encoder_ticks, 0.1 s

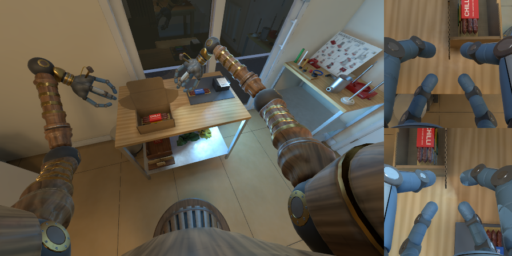R joints 24 70 -61 62 96 -87 69, 836 -35 223, -10 65 -76, 78 -42 -46, 56, tips 0 -38 179, 38 0 179, 0 37 179, -38 0 179. L joints 40 52 -24 75 69 -116 64, 773 382 224, 10 -65 -76, -63 -63 45, 56, tips 0 38 179, 38 0 179, 0 -38 179, -37 0 178. Torso joints 321. Base. Camera 112 -8 756, 58 -8 -81, -13 -99 0
2325,2843,1350,2758,3139,1054,2830,56,0,-38,179,38,0,179,0,37,179,-38,0,179,2502,2641,1775,2899,2831,732,2773,56,0,38,179,38,0,179,0,-38,179,-37,0,178,321,0,0,2048

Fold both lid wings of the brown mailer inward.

2325,2843,1350,2758,3139,1054,2830,56,0,-38,179,38,0,179,0,38,179,-38,0,179,2501,2640,1776,2903,2831,732,2776,56,0,38,179,38,0,179,0,-38,179,-37,0,178,321,0,0,2048
